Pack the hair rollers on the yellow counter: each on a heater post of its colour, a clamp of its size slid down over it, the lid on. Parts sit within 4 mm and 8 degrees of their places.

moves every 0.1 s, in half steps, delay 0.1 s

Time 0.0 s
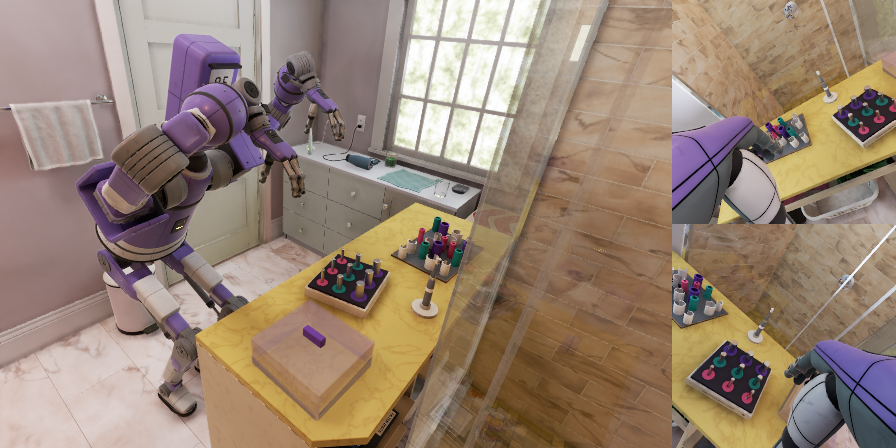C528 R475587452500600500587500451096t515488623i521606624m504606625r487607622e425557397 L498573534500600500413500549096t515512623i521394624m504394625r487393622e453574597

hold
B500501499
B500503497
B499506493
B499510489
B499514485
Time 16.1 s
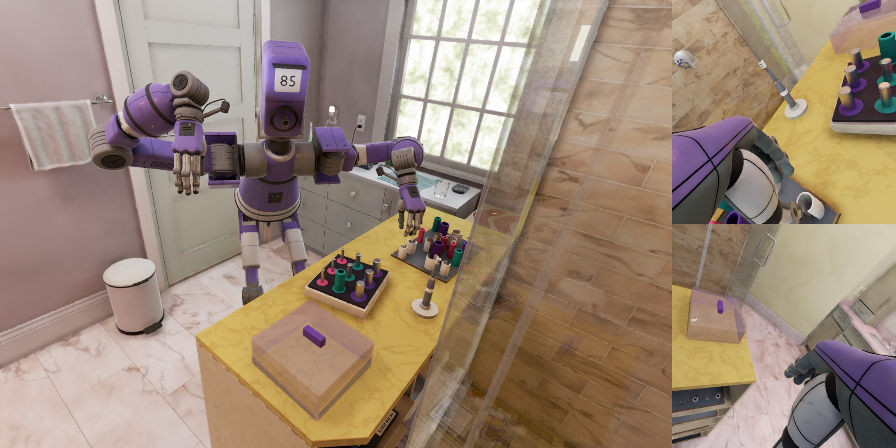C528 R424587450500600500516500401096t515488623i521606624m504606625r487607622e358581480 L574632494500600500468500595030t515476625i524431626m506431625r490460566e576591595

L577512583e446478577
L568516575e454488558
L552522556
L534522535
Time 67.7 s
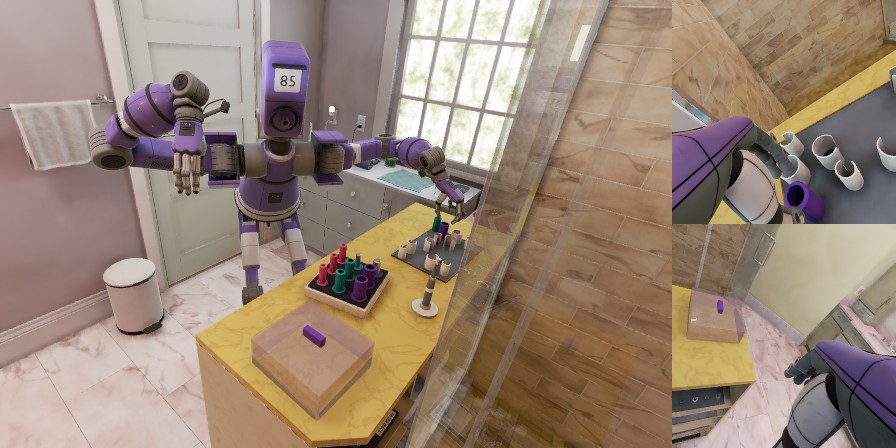C528 R424587450500600500516500401096t515488623i521606624m504606625r487607622e358581480 L616638527500600500418500558042t515481624i524425625m506425625r490460566e565599610

L500502500
L500512500
L500522500t500498500i500501500m500503500
L500528500t500492500i500507500m500508500
L500526500t500489500i500511500m500511500
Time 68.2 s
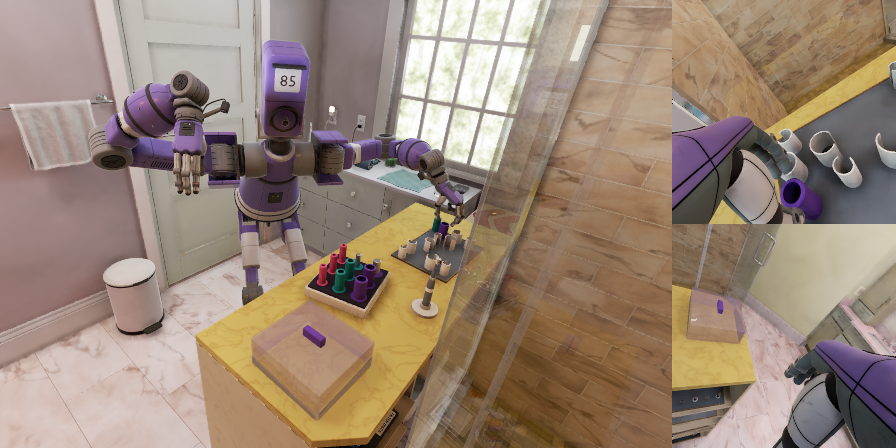C528 R424587450500600500516500401096t515488623i521606624m504606625r487607622e358581480 L616642527500600500418500558036t515479624i524427625m506428626r490460566e565599610

L500516500t500498499i500501500m500501499
Lt500495499i499500500m500502499r500500499
L499504502t501490497i499501499m500503498r500500497
Li499504499m500505499
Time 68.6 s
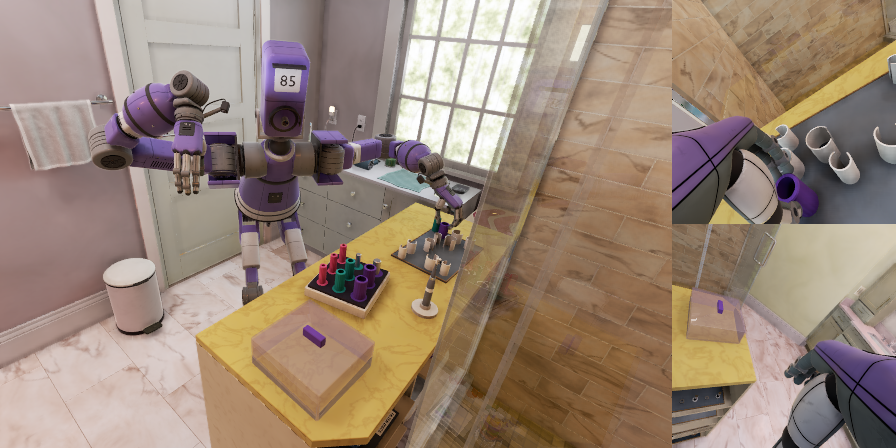C528 R424587450500600500516500401096t515488623i521606624m504606625r487607622e358581480 L616644527500600500418500558029t515474624i523431625m506431625r490460565e565599611

L500502500t500491498i500504499m500506498r500500497
L500500500r500500497
L498484499
L495464493r500500497
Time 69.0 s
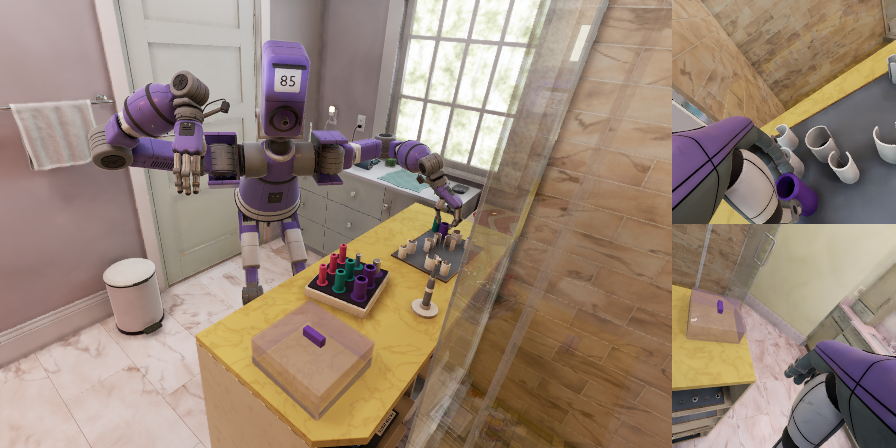C528 R424587450500600500516500401096t515488623i521606624m504606625r487607622e358581480 L616643528500600500418500558027t515473624i524432625m506432625r490460561e565599611

L480442477500502500500e513502485
L462430459500504500500r500499497
L443436440500506500500
L433454428500508500500
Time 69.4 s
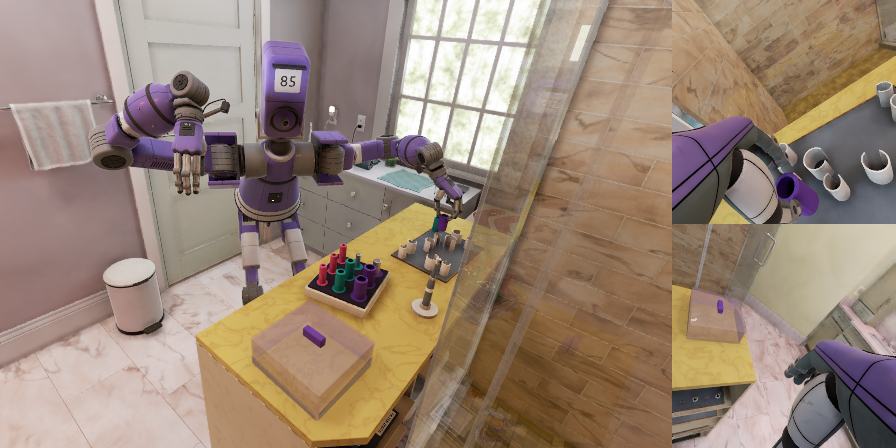C528 R424587450500600500516500401096t515488623i521606624m504606625r487607622e358581480 L608630520500600500420500560027t515473624i524432625m506432625r490459557e569598606

L427472423500508500500i499504499r500499499
L422482419500508500500
L422488419500508500500
L421488418500508500500t500491498r500499499
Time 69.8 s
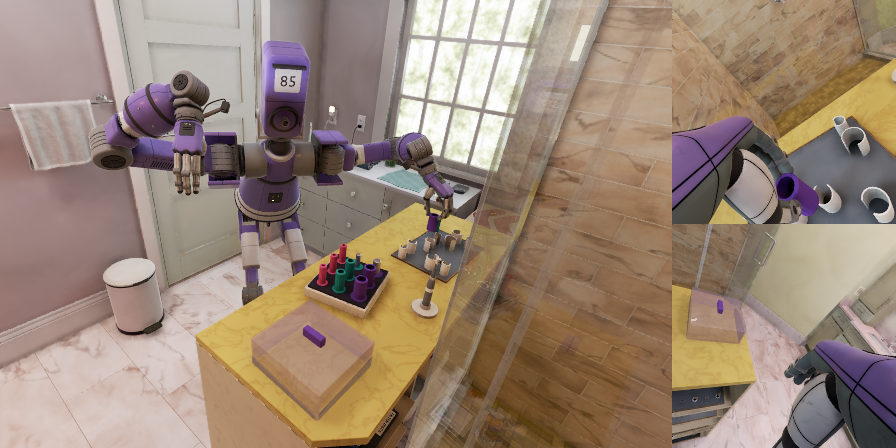C528 R424587450500600500516500401096t515488623i521606624m504606625r487607622e358581480 L593625503500600500423501564027t515473624i523432625m506432625r490458557e577597592

L424490420502508501500
L422490419502508501500
L422488416499508502500
L421488418499510502500e520500385
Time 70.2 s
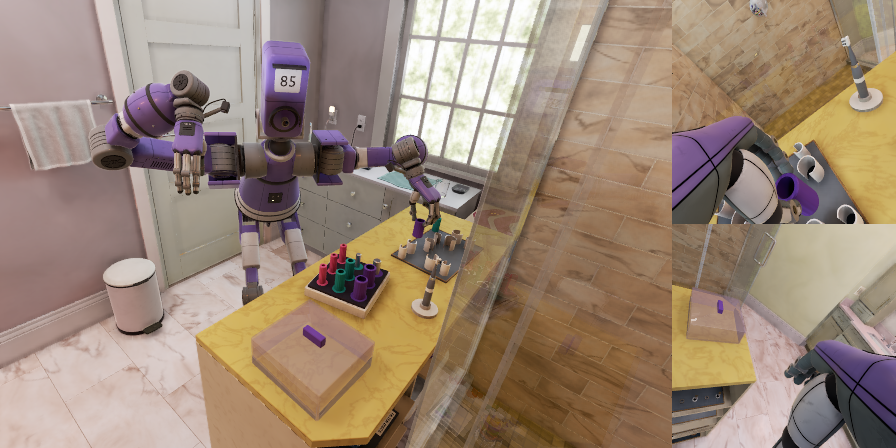C528 R424587450500600500516500401096t515488623i521606624m504606625r487607622e358581480 L576623486500600500427500569027t515473624i523432625m506432625r490457556e585599570

L424490420500508500500e509496383
L424488420498508499500e499492382
L421490418500508500500e490492380
L423490417500508500500
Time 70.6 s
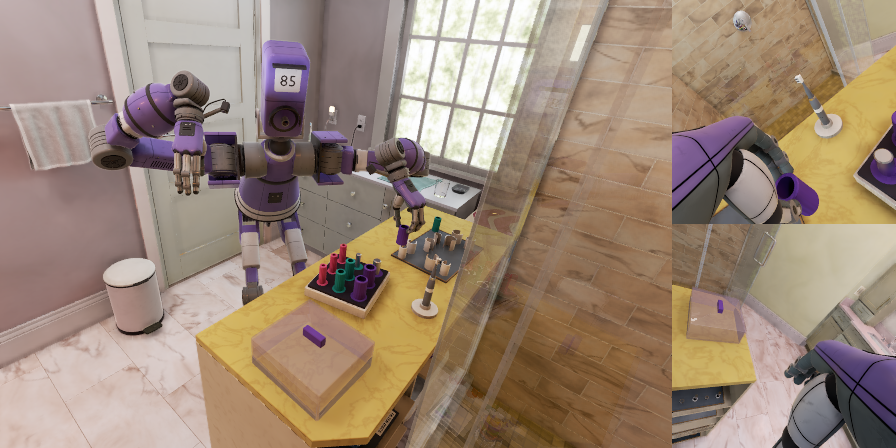C528 R424587450500600500516500401096t515488623i521606624m504606625r487607622e358581480 L560621469500600500431500573027t515473624i523432625m506432625r490457556e585597546

L427494423500508500500
L433496431500508500500
L447502446497506500500
L463508463497504500500
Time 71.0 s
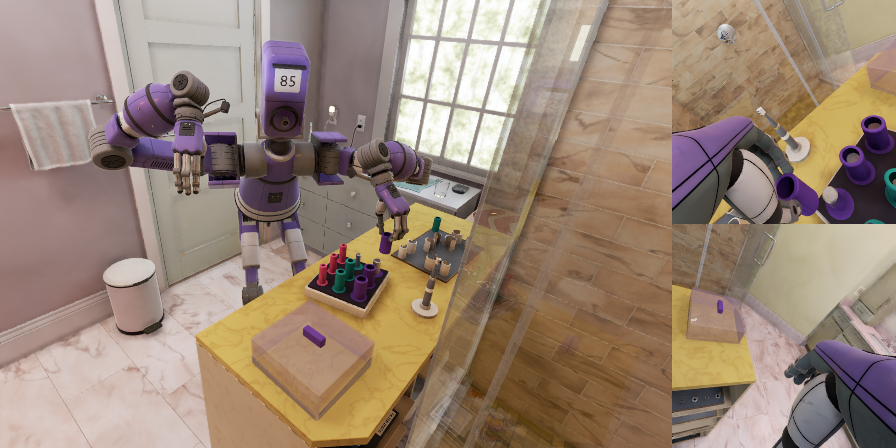C528 R424587450500600500516500401096t515488623i521606624m504606625r487607622e358581480 L546620455500600500435500576027t515473624i523432625m506432625r490457556e579597526

L482508481
hold
hold
hold
L502508501
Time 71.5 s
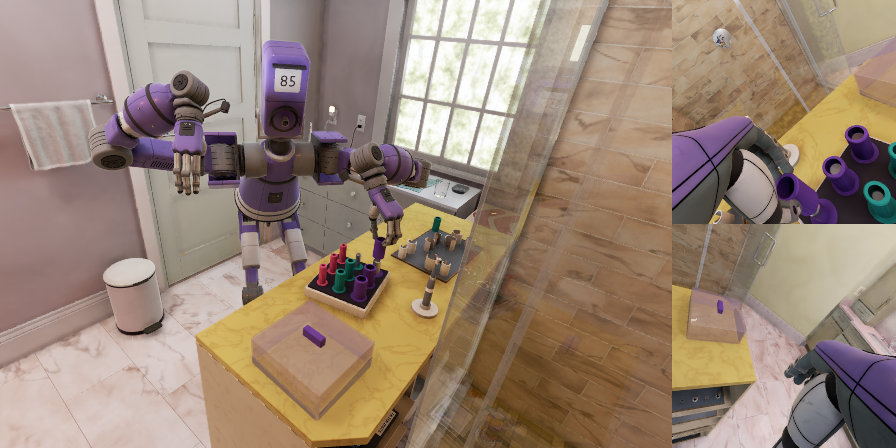C528 R424587450500600500516500401096t515488623i521606624m504606625r487607622e358581480 L544621452500600499436500577027t515473624i523432625m506432625r490457556e578597524

L502516504
L502520504
L500522503
L500526500
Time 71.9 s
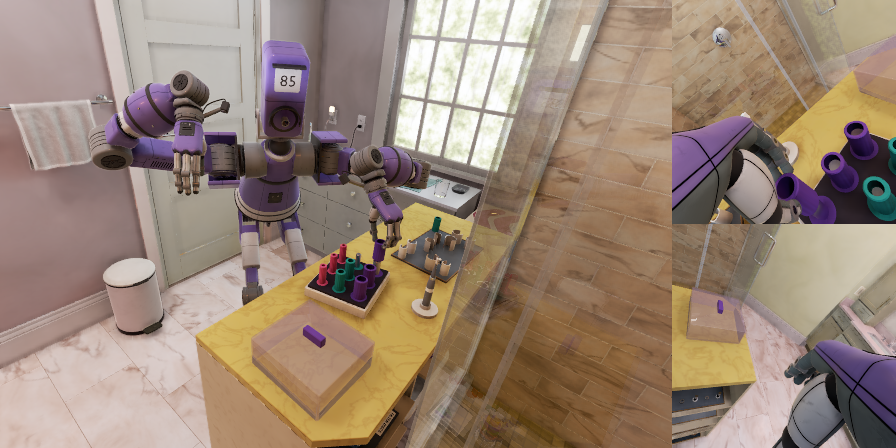C528 R424587450500600500516500401096t515488623i521606624m504606625r487607622e358581480 L544624453500600499436501577027t515473624i523432625m506432625r490457556e579599525

L500530500
L500534500
L500536500t500493499i500503500m500504500
L500534500t500498500i500501500m500501500e500510503
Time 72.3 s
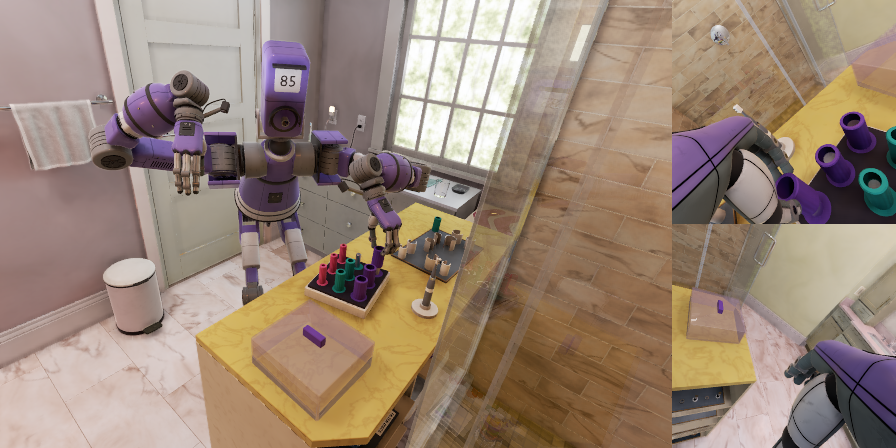C528 R424587450500600500516500401096t515488623i521606624m504606625r487607622e358581480 L544631453500600499436500577027t515473624i523432625m506432625r490457556e579602526

L500528500t500501500i500499500m500499500e500504503
L500516500t500501500i500499500
Lt500502500i500498500m500498500
L500502500t500502500i500497500m500497500
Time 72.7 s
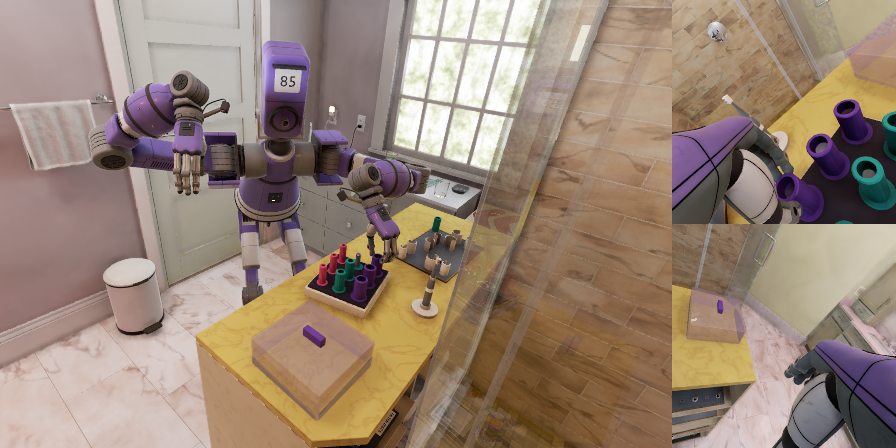C528 R424587450500600500516500401096t515488623i521606624m504606625r487607622e358581480 L544636453500600499436501577030t515475624i523431625m506430625r490457556e579603526

Lt500505500i500495500m500496500r500501502
Lt500505500m500496500r500501505
Lt500504500r500501505
L500498500r500501506
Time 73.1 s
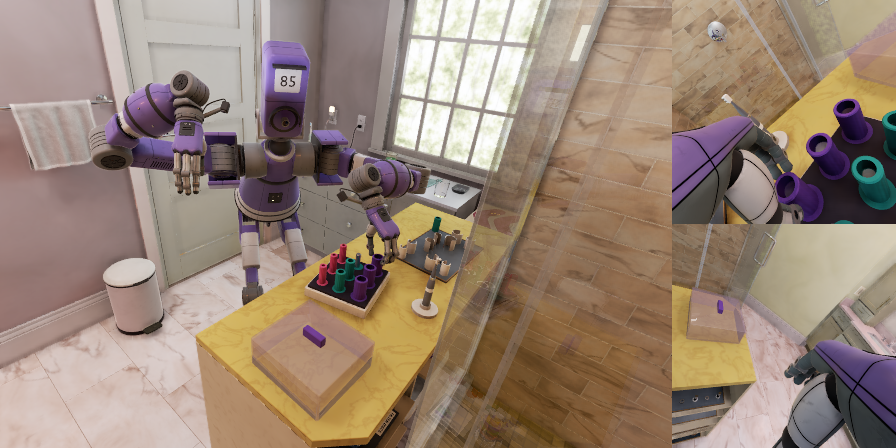C528 R424587450500600500516500401096t515488623i521606624m504606625r487607622e358581480 L544636453500600499436500577038t515479624i524426625m507426625r490458558e579603526

L500482500t500502500i500499500r500501505
L502464501t500498500i500501500m500502500r500501505
L519460524503502500500t500497500m500501500r500501502
L543466554503504500500t500493499i500503500m500503499r500500499
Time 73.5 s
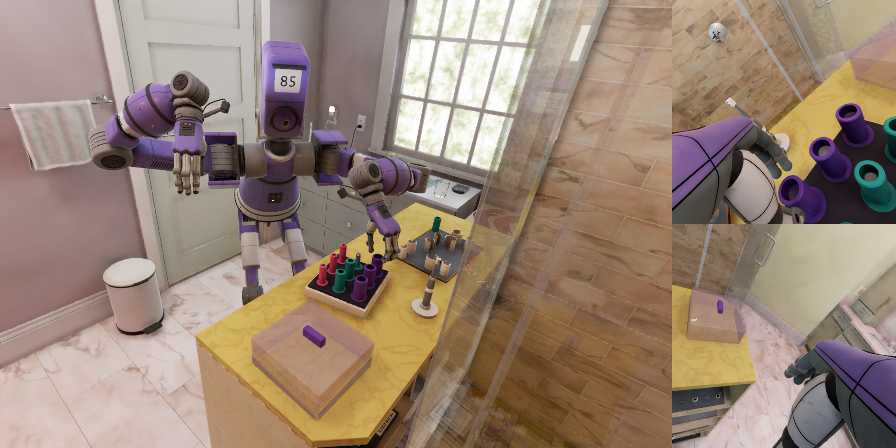C528 R424587450500600500516500401096t515488623i521606624m504606625r487607622e358581480 L544631453500600499436500577040t515480624i524426625m507426625r490460566e580601527

L564482579500504500500t500499500m500502500r500500501
L570498587500504500500t500498500i500501500m500502500r500500501
L573506590500504500500t500502501m500500501
L573508593500506500500
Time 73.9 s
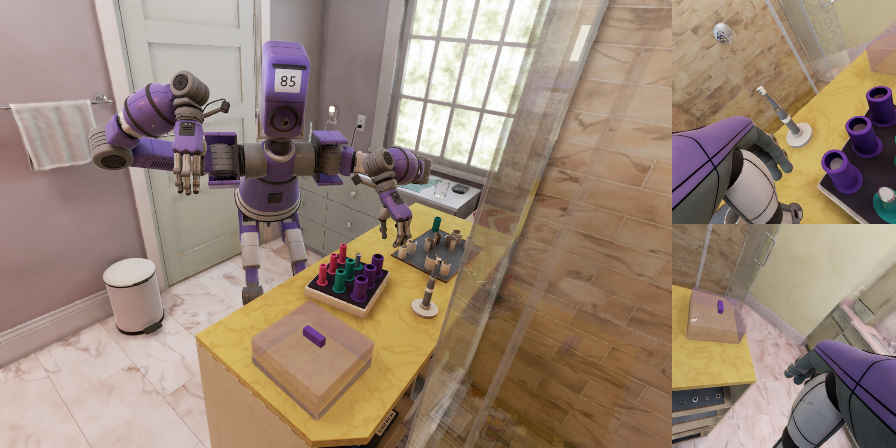C528 R424587450500600500516500401096t515488623i521606624m504606625r487607622e358581480 L557628469500600500438500579034t515477624i524428625m507428625r490460566e586600552

L575508594
L573508593502504501500
L574508591502504501500
L573506590500506500500e455492628
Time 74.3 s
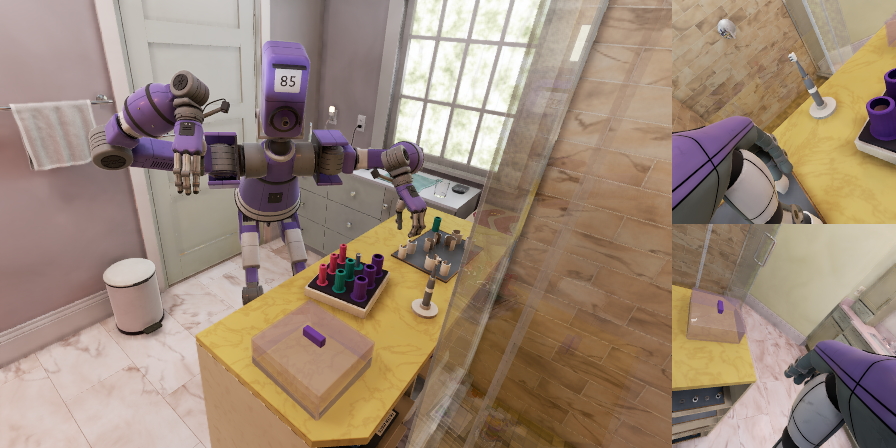C528 R424587450500600500516500401096t515488623i521606624m504606625r487607622e358581480 L572630489500600500441500581036t515478625i524428625m507428626r490460566e582598582

L574506591500506500500
L573508590500504500500
L573508593501504498500
L572506591500504500500
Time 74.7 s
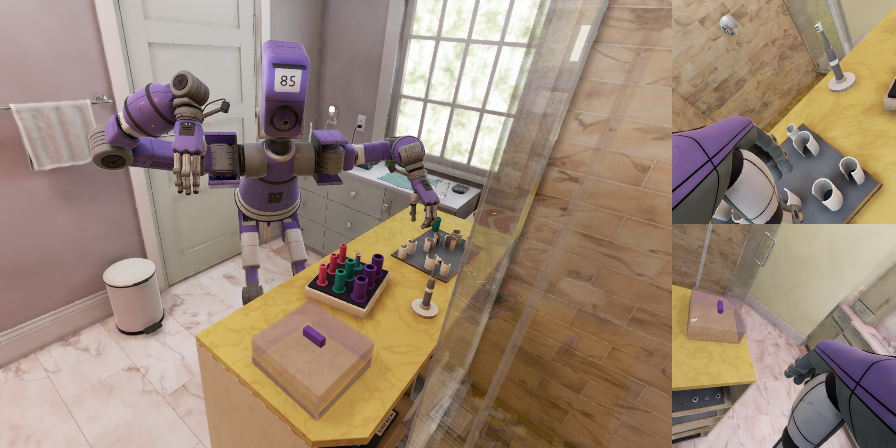C528 R424587450500600500516500401096t515488623i521606624m504606625r487607622e358581480 L588632508500600500444500583036t515478625i524428625m507428626r490460566e570597605

L573508590500504500500e449508559
L574510591500504500500e454516550
L570512585501506498500e464514535
L565516581e471512528
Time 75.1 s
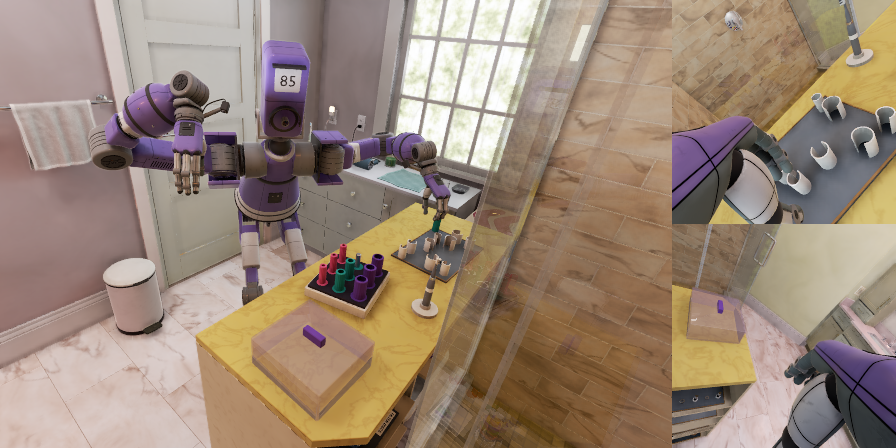C528 R424587450500600500516500401096t515488623i521606624m504606625r487607622e358581480 L603633527500600499447500585036t515478625i524428625m507428626r490460566e560599615

L551520563501504498500
L531522540
L515516519
L506508508502500501500
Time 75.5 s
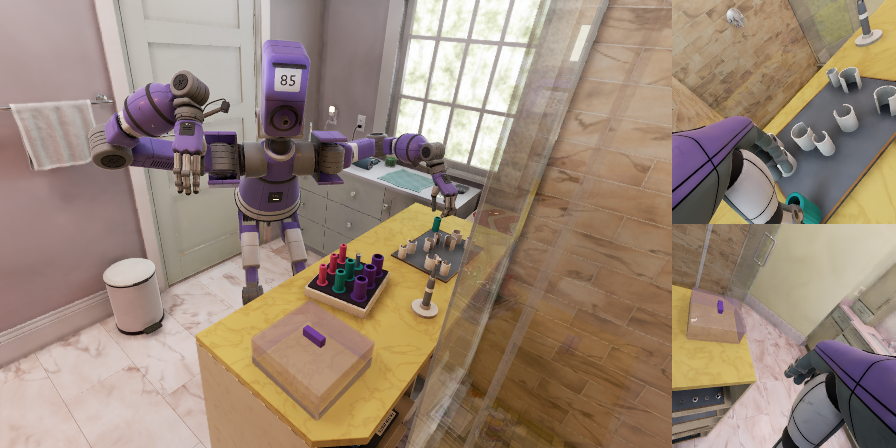C528 R424587450500600500516500401096t515488623i521606624m504606625r487607622e358580480 L612637538500600500449500586036t515478625i524428625m507428626r490460566e557601618

hold
hold
hold
L500514500
L500528500t500497500i500502501m500504500
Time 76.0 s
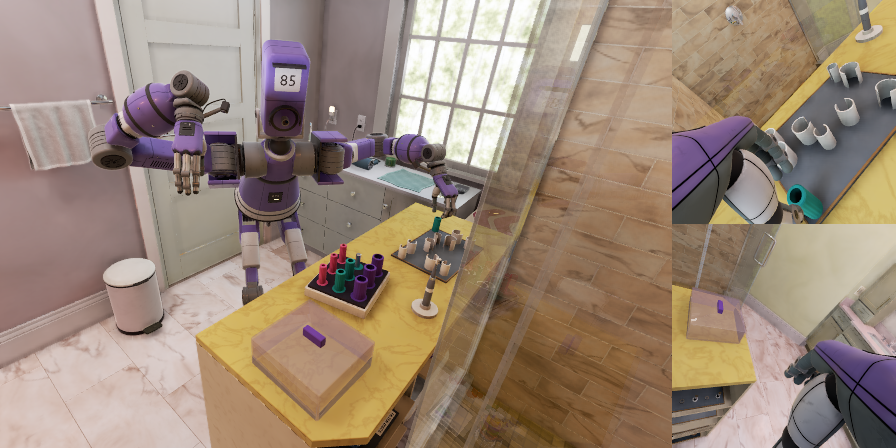C528 R424587450500600500516500401096t515488623i521606624m504606625r487607622e358580480 L613638539500600500449500586036t515478625i524428625m507428626r490460566e557601618

L500534500t500491500i500507501m500509500
L500530500t500489500i500512500m500512500
L500518500t500496499i500503499m500503499r500500499
Lt501492498i500503499m500503498r500500498
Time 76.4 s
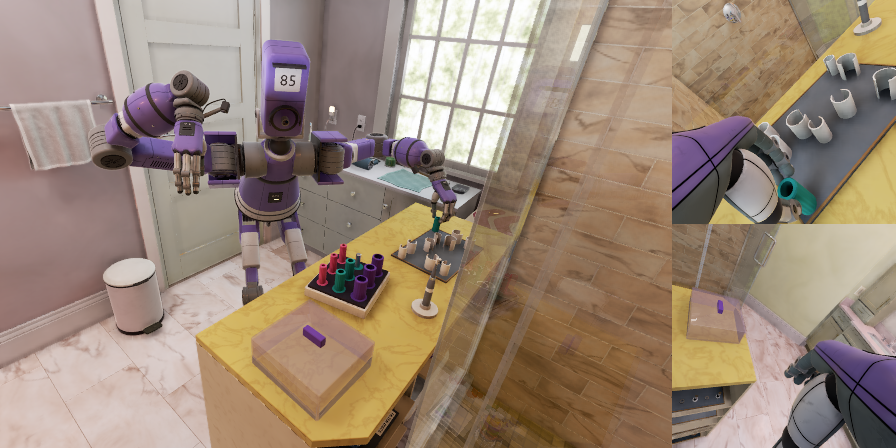C528 R424587450500600500516500401096t515488623i521606624m504606625r487607622e358580480 L613644539500600500449500586020t515471625i524436626m507436626r490460566e557601618

Lt501488496i499503498m499504497r500500497
Lt501489497i499505499r500500497
Lm500505499r500500497
L498498499t500495499i500503499m500504499r500500497
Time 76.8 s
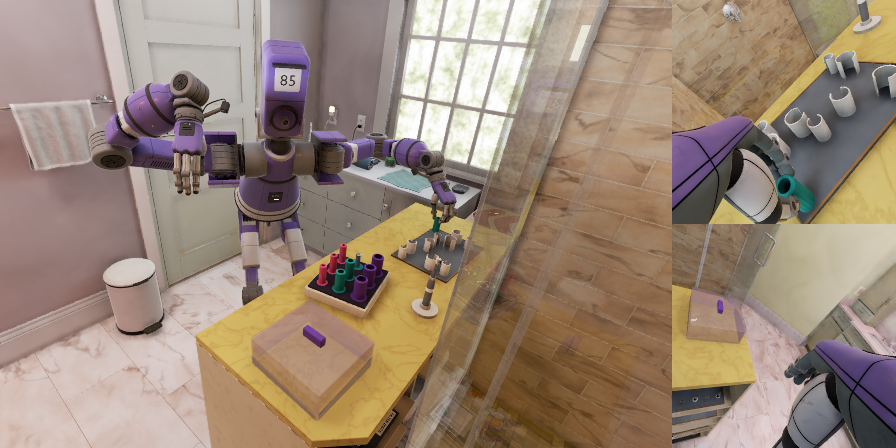C528 R424587450500600500516500401096t515488623i521606624m504606625r487607622e358580480 L613644539500600500449500586019t515469624i523435625m506436625r490460563e557601618

L497484497t500493499i500504499r500500497
L492464493t500494499i500503499r500500497
L479442479500504500500r500499497e508496494
L460432460500508500500
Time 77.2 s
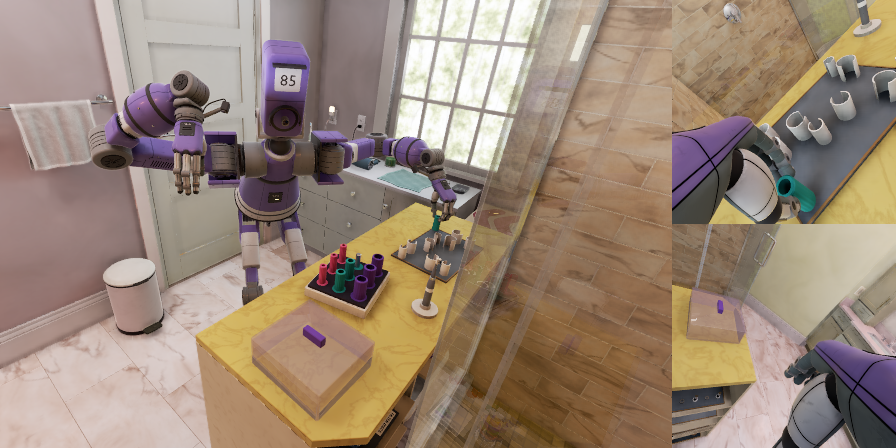C528 R424587450500600500516500401096t515488623i521606624m504606625r487607622e358580480 L612641538500600500449500586020t515470624i524436625m506436625r490460559e557600618

L442440442500510500500
L432458432500512500500t500493498i499503499r500499499
L424474426500512500500t500492498i499504499e531494471
L419484422500514500500t500490497m500505498e536500465
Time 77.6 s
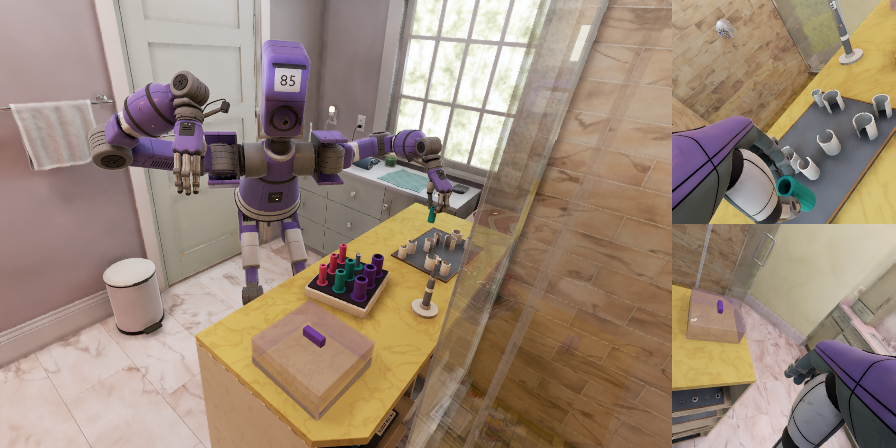C528 R424587450500600500516500401096t515488623i521606624m504606625r487607622e358580480 L599628525500600500456500590019t515470624i524436625m506436625r490458557e562598613

L421488423500514500500r499499499
L421490423499514502500t501489497i499505499m500506498
L419490419499512502500r500499499
L421490420499512502500
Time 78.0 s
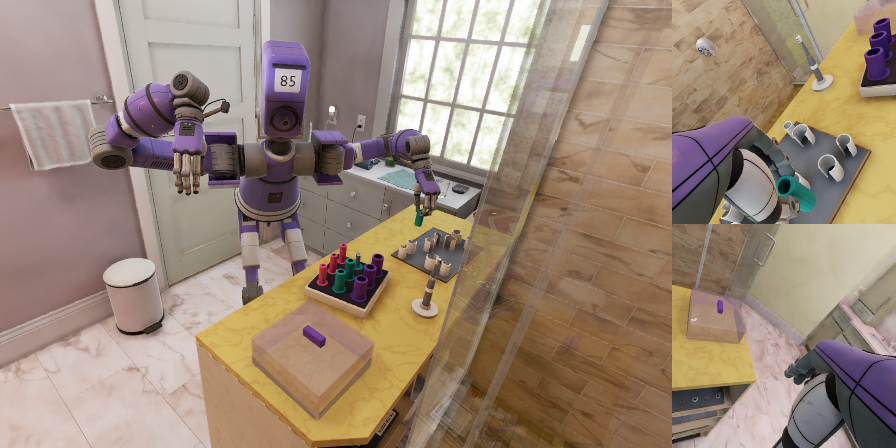C528 R424587450500600500516500401096t515488623i521606624m504606625r487607622e358581480 L582626509500600500465500594019t515469624i523436625m506436625r489457556e571596602

L421490423500514500500
L419490422500514500500
L421490423500514500500t500491498m500505499
L421490423499514502500t500490497i499506498
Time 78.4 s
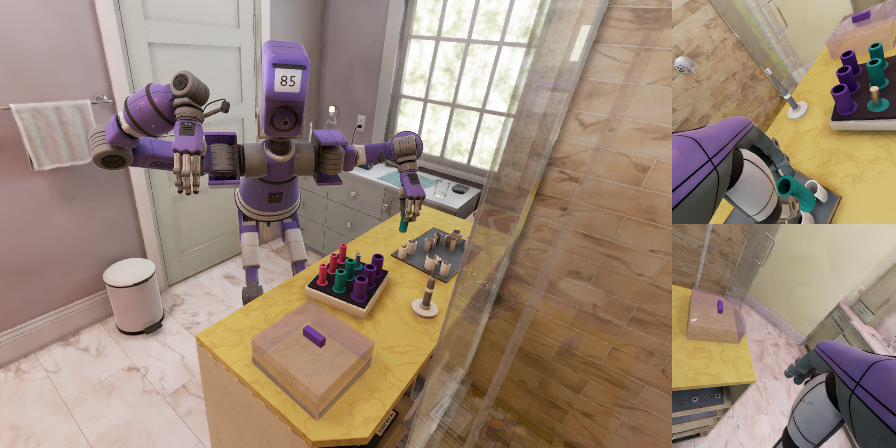C528 R424587450500600500516500401096t515488623i521606624m504606625r487607622e358581480 L566624493500600500474500596019t515469624i523436625m506436625r490457556e582597582

L422490422499514502500t500492498i499505499
L421490420499512502500t500493498i500504499m500504498e521508372
L418492421500514500500t501493498i500503499e506500368
L421490423498514499500
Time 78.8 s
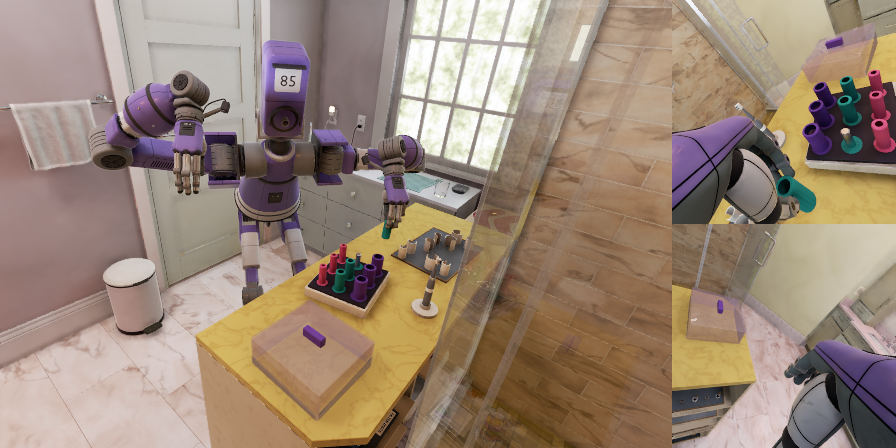C528 R424587450500600500516500401096t515488623i521606624m504606625r487607622e358581480 L549622476500600500483500599019t514470624i524436625m506436625r490457556e586599556

L426494427500512500500m500504499r500500501
L433498434499510502500
L448504450499508502500
L467510468498506499500
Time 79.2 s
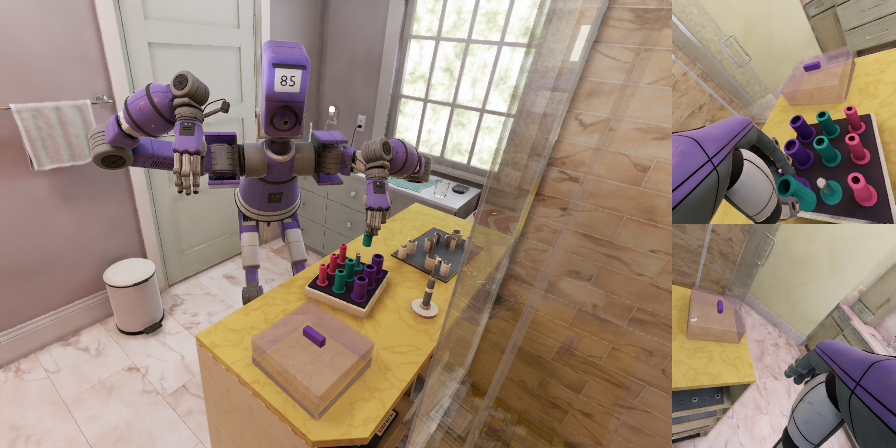C528 R424587450500600500516500401096t515488623i521606624m504606625r487607622e358581480 L534621462499600500491500600019t515470624i524436625m506436625r490457556e582599535

L483508486
hold
hold
hold
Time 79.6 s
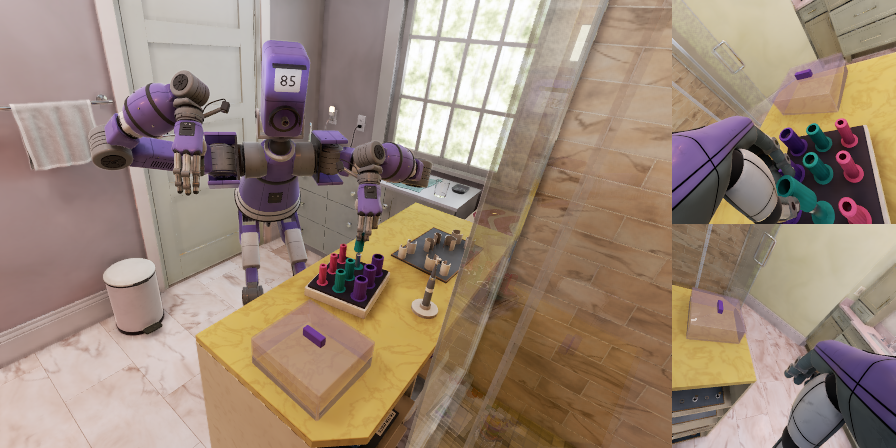C528 R424587450500600500516500401096t515488623i521606624m504606625r487607622e358581480 L531622459500600500493500600019t515470624i524436625m506436625r490457556e581600532

hold
L504508501
L506516502
L506522502
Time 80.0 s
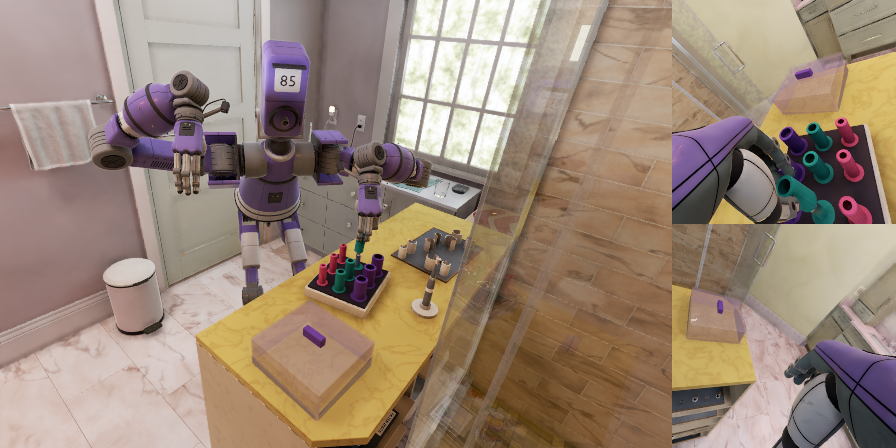C528 R424587450500600500516500401096t515488623i521606624m504606625r487607622e358581480 L532624459500600500493500600019t515470624i524436625m506436625r490457556e582600533

L502522501
L500526500
L500530500
L500534500
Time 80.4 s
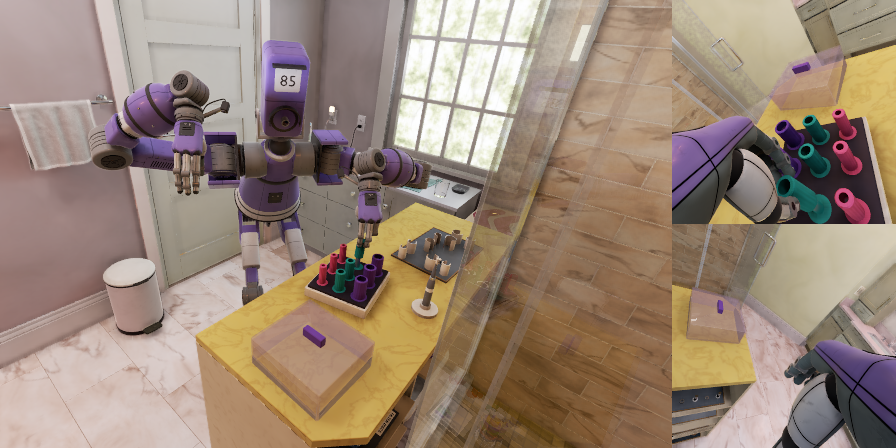C528 R424587450500600500516500401096t515488623i521606624m504606625r487607622e358581480 L532629459500600500493500600019t515470624i524436625m506436626r490457556e582603534

L499536502t501495499m500503499
L497532500t500498500i500501500m500501500
L498528499t499500500i500499500m500499500
L500518500t499501500i500498500m500498500e500500503
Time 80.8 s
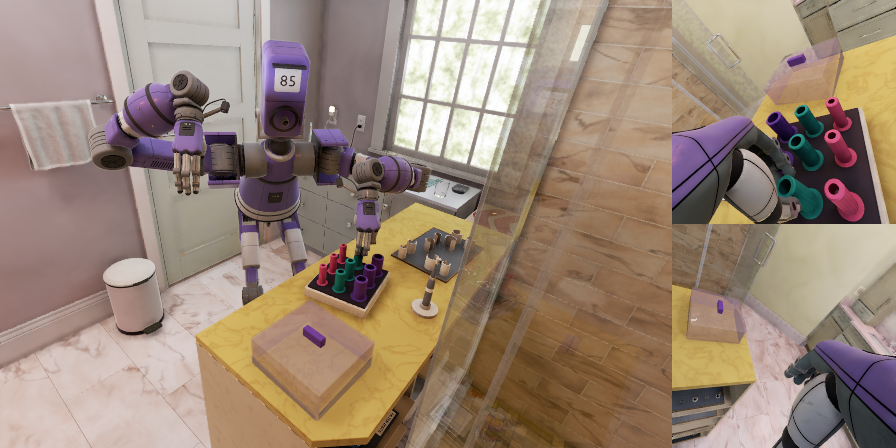C528 R424587450500600500516500401096t515488623i521606624m504606625r487607622e358581480 L531636459500600500493500600021t515471624i524435625m506435626r490457556e582605535

Lt500502500i500498500m500498500
Lt500502500i500497500m500497500
Lt500505500i500495500m500494500r500501501
Lt500505500i500495500r500502505
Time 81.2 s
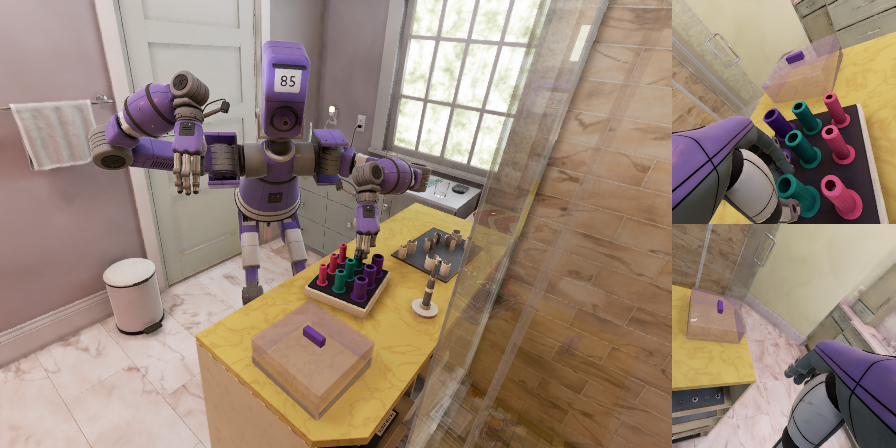C528 R424587450500600500516500401096t515488623i521606624m504606625r487607622e358581480 L532637459500600500493500600028t514474624i524431625m506431626r490457557e583605536

Lr500503506
L500498500r500502506
L500484500t501501500r500501504
L501464498r500500503
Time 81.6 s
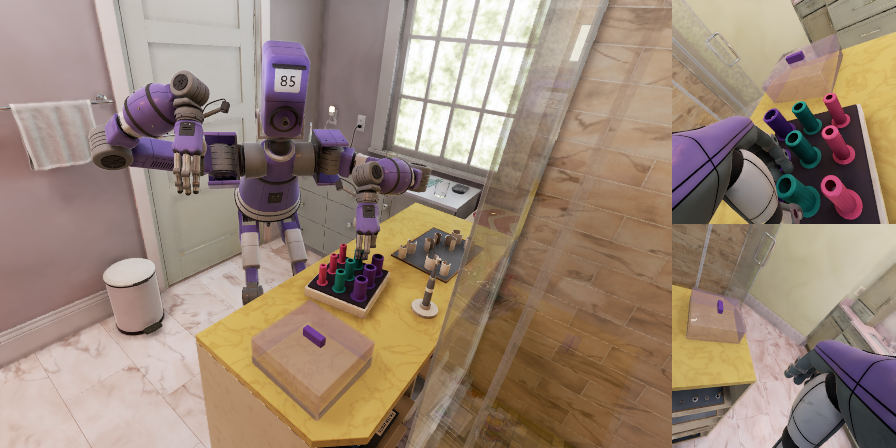C528 R424587450500600500516500401096t515488623i521606624m504606625r487607622e358581480 L532636459500600500493500600035t515477624i524428625m506428626r490460564e583605536

L513442501
L527426502t500501500
L557440507
L586474511
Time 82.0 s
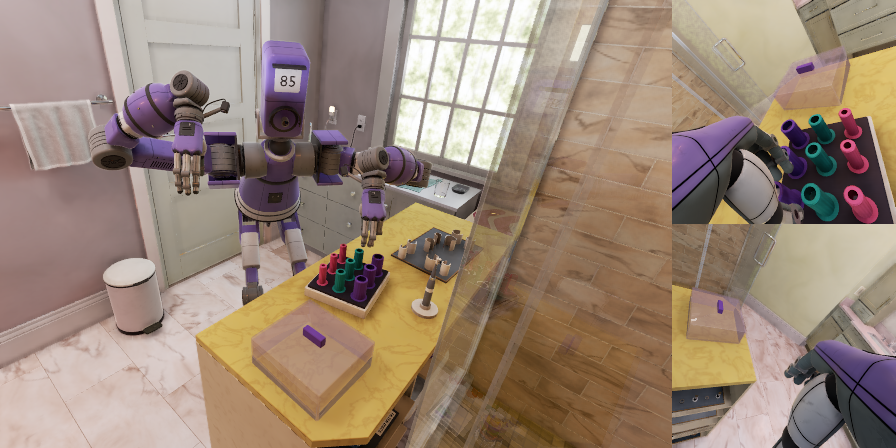C528 R424587450500600500516500401096t515488623i521606624m504606625r487607622e358581480 L538623460500600500493500600035t515478624i524428625m506428626r490460566e583600538

L604504514502500501500
L610518514e511500576
L607522514
L606524513
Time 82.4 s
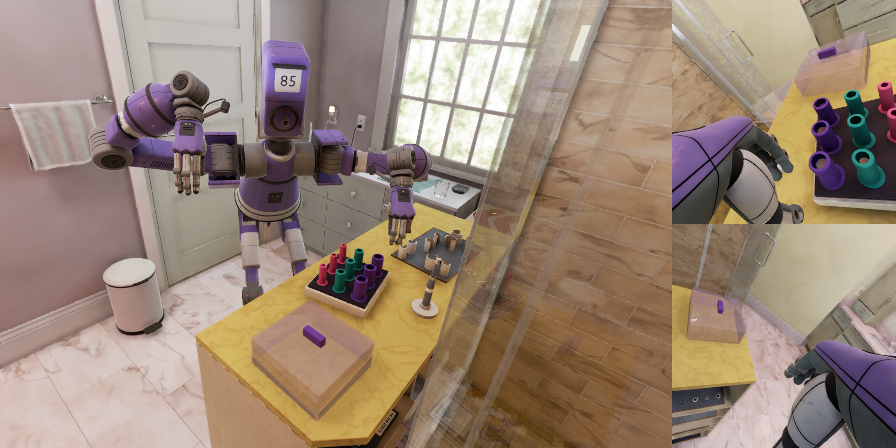C528 R424587450500600500516500401096t515488623i521606624m504606625r487607622e358580480 L560625463499600500493500600036t515478624i524428625m506428626r490460566e586601553

L607526514
L607524514
L606524515
L604528514
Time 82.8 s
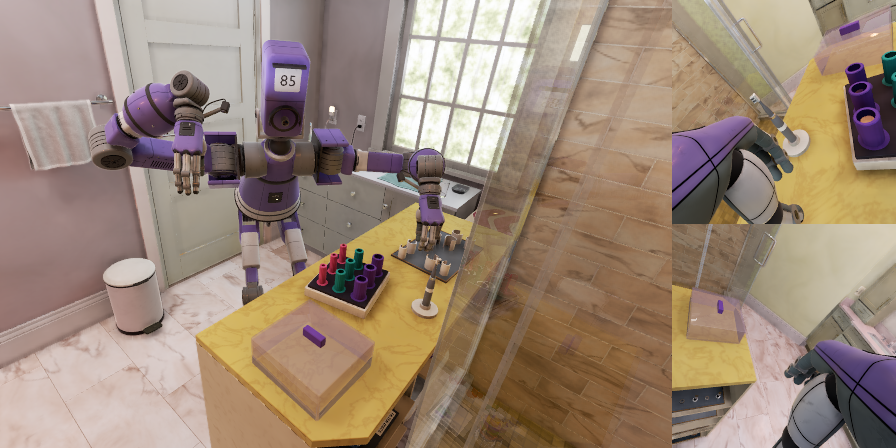C528 R424587450500600500516500401096t515488623i521606624m504606625r487607622e358581480 L582630466499600500493500600036t515478624i524428625m506428626r490460566e586601561

L593536512
L584544510
L560544507
L531538504
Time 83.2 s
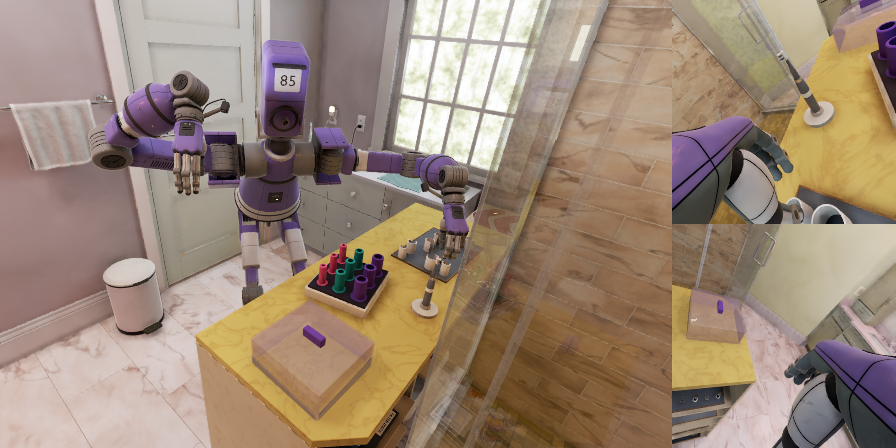C528 R424587450500600500516500401096t515488623i521606624m504606625r487607622e358580480 L599639468499600500493500600036t515478624i524428625m506428626r490460566e586603563

L511524502
hold
hold
hold
L497516500
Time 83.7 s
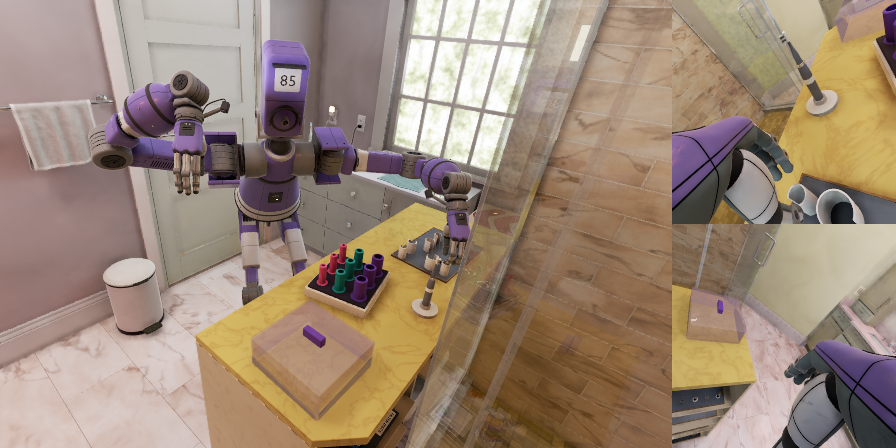C528 R424587450500600500516500401096t515488623i521606624m504606625r487607622e358580480 L601642468500600500493500600036t515478624i524428625m506428626r490460566e585603564

L497530500t500497500i500502500m500504500
L498536499t500491500i500508500m500509500
L498530499t500488500i500511500m500511500
L500518500t500495500i500507500m500506499
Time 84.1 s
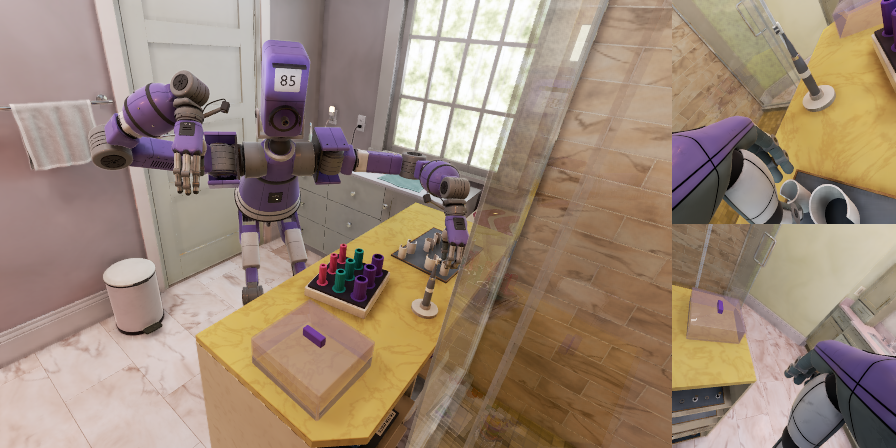C528 R424587450500600500516500401096t515488623i521606624m504606625r487607622e358580480 L600647468500600500493500600025t515473624i524433625m506434626r490460566e585604564

Lt500501500i500505500m500501499
Lt500494498i499501499m500504498
Lt501487496i499503498m500506498r500500498
Lt502482495i499505498m500508498r500500497
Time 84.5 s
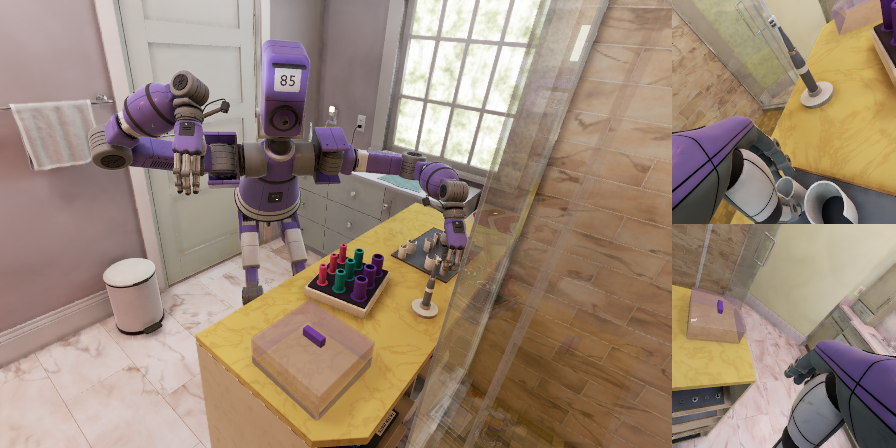C528 R424587450500600500516500401096t515488623i521606624m504606625r487607622e358580480 L600648468500600500493500600020t515472624i524437625m506437625r490460565e585604564

L499500502r500500497
L497484500m500508497r500500497
L494462498i498507498r500500497
L481434491m499509496
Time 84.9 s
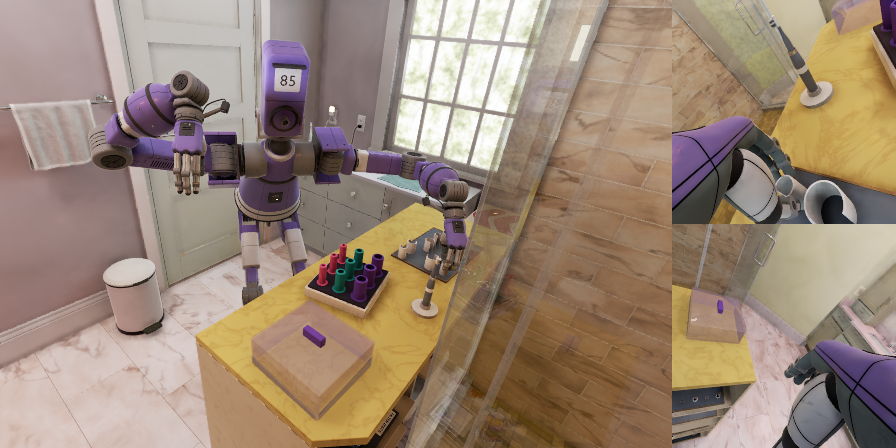C528 R424587450500600500516500401096t515488623i521606624m504606625r487607622e358580480 L600646468500600500493500600018t516470624i524437625m507437626r490460561e585604564

L461418487t500485495r500499497
L436424479e503486479
L417440473
L403458468m500508497r500499498
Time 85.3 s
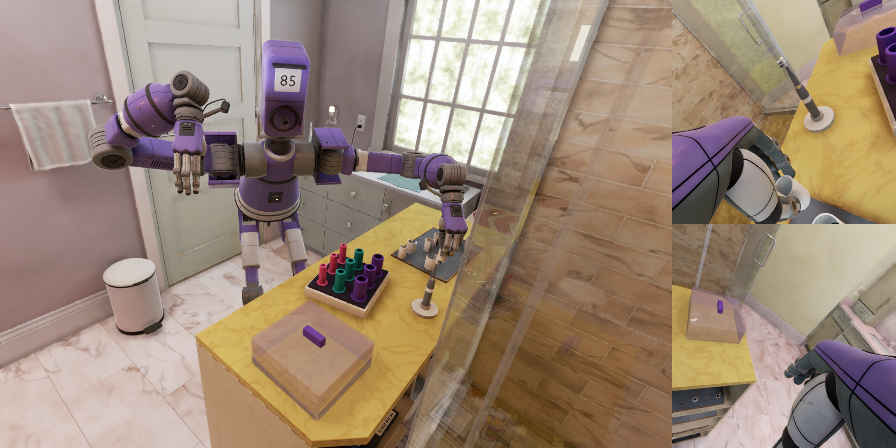C528 R424587450500600500516500401096t515488623i521606624m504606625r487607622e358581480 L590631465500600500493500600018t515470624i524437625m506437625r490459558e586601560

L396476467
L394488466
L393490465r500499499
L396492465e493496438
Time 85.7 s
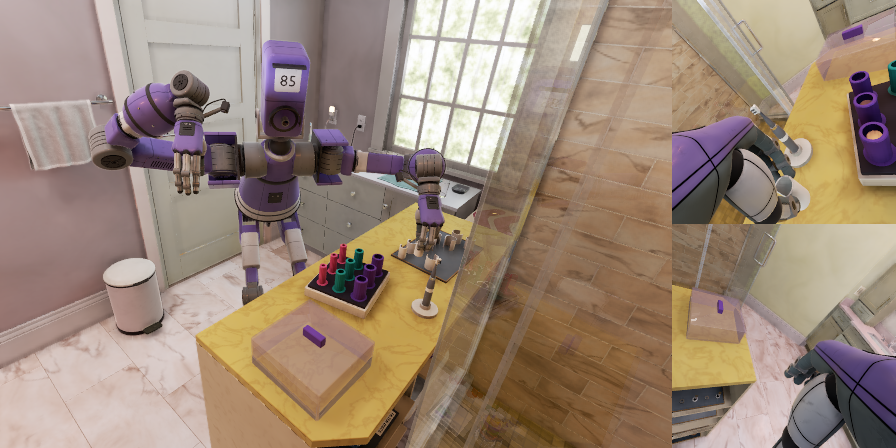C528 R424587450500600500516500401096t515488623i521606624m504606625r487607622e358581480 L569626458500600500493500600018t515470624i524437625m506437625r490458556e585602549

L391492464
L391492466
L390494465
L396494465
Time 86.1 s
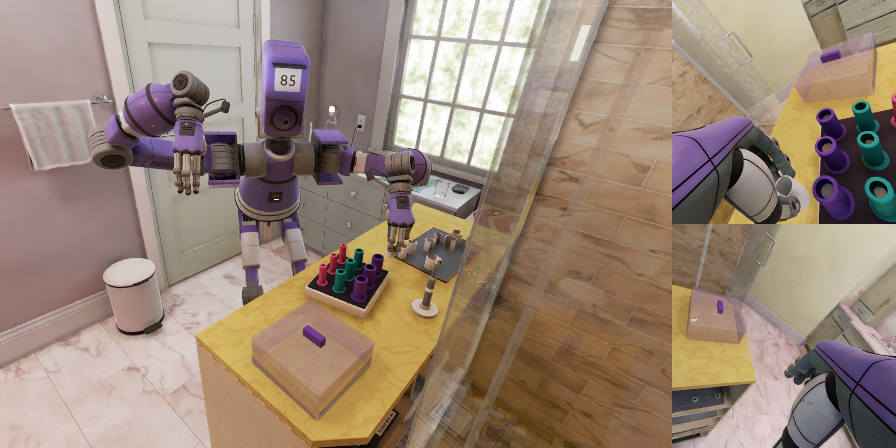C528 R424587450500600500516500401096t515488623i521606624m504606625r487607622e358580480 L546625451500600500493500600018t515470624i524437625m506437625r490457556e582601533

L396492465e466490414
L394492466e460484418
L394492466
L400496469
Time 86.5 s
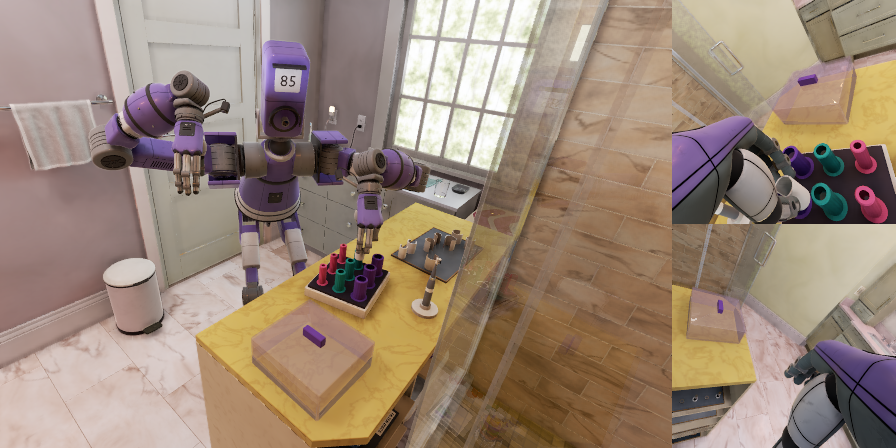C528 R424587450500600500516500401096t515488623i521606624m504606625r487607622e358580480 L524623443500600500493500600018t515470624i524437625m506437625r490457556e573599515

L409502471
L430506476
L455508485
L478508494
